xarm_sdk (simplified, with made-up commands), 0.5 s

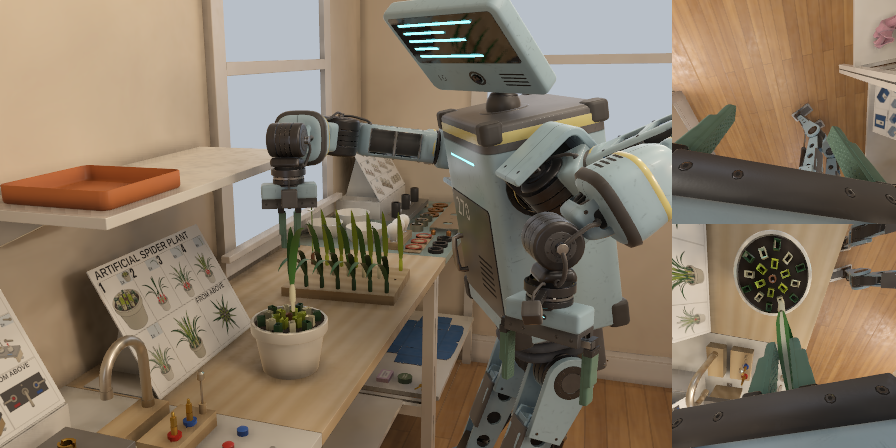R 479 25 314, 0 5 -100, -100 1 0, 15. L 137 524 227, -1 2 -100, 63 -78 -2, 110. Base. Camera 517 1375 686, -9 -97 -24, -99 10 -2
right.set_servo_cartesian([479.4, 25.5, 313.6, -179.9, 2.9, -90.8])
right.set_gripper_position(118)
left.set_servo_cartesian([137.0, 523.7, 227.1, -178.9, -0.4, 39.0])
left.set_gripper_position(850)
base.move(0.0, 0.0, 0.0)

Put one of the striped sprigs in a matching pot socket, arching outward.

right.set_servo_cartesian([483.4, 27.4, 269.5, -180.0, 2.9, -90.8])
right.set_gripper_position(69)
left.set_servo_cartesian([137.1, 523.6, 227.0, -178.9, -0.4, 39.0])
